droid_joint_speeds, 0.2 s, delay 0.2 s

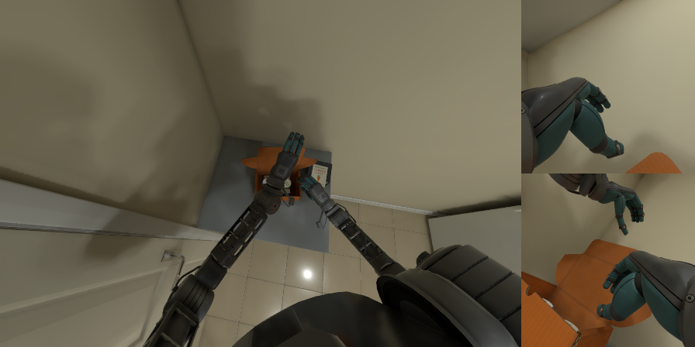R joints -33 18 2 87 -6 46 21, 376 -302 136, 84 23 -50, 48 12 87, 30, tips 15 24 125, 21 70 126, 4 70 125, -13 70 121. L joints 19 -2 -64 80 45 27 -39, 457 -270 376, 68 -69 -22, -7 24 -97, 66, tips 15 -6 125, 21 -88 126, 3 -88 126, -13 -88 122. Torso joints 732. Base. Head -24 68. Camera 212 -23 911, 34 -15 -93, -41 -91 0

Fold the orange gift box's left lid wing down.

[0.01, 0.00, 0.00, -0.02, 0.00, 0.01, 0.00, 0.69, 0.000, 0.000, 0.000, 0.000, 0.000, 0.000, 0.000, 0.000, 0.000, 0.000, 0.000, 0.000, 0.15, -0.07, -0.10, -0.21, 0.22, 0.13, 0.02, 0.31, 0.000, 0.000, 0.000, 0.000, 0.000, 0.000, 0.000, 0.000, 0.000, 0.000, 0.000, 0.000, 0.004, 0.000, 0.000, 0.00, 0.00, 0.00]
